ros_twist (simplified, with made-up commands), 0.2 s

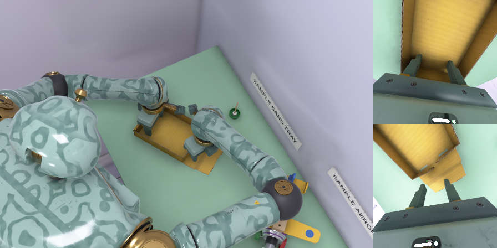R 406 -102 59, -1 2 -100, 97 -24 -1, 46. L 403 84 14, 0 0 -100, -98 -21 0, 63. Base. Camera -59 -370 1383, 35 25 -90, 64 -77 3

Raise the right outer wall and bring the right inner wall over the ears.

right_twist: {linear: {x: 0.051, y: -0.038, z: -0.022}, angular: {x: 0.03, y: 0.04, z: -1.45}}
right_gripper: {position: 0.046}
left_twist: {linear: {x: 0.000, y: 0.000, z: 0.000}, angular: {x: 0.00, y: 0.00, z: 0.00}}
left_gripper: {position: 0.063}
cmd_vel: {linear: {x: 0.000, y: 0.000}, angular: {z: 0.00}}
